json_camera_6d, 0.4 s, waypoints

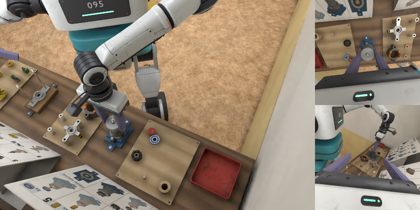R -444 -95 752, 95 22 23, -4 79 -62, 128. L -135 54 794, 6 52 85, -89 -36 28, 50. Camera 788, -6 -52 -85
{"right": {"position": [-0.444, -0.095, 0.752], "rotation": [0.313, -0.577, -0.755, -0.036, 0.787, -0.616], "gripper": 0.128}, "left": {"position": [-0.135, 0.054, 0.794], "rotation": [-0.448, 0.773, -0.448, -0.892, -0.356, 0.278], "gripper": 0.050}}

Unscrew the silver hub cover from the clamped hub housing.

{"right": {"position": [-0.444, -0.095, 0.751], "rotation": [0.312, -0.577, -0.755, -0.036, 0.787, -0.616], "gripper": 0.128}, "left": {"position": [-0.135, 0.054, 0.794], "rotation": [0.391, 0.772, -0.501, -0.919, 0.360, -0.163], "gripper": 0.040}}
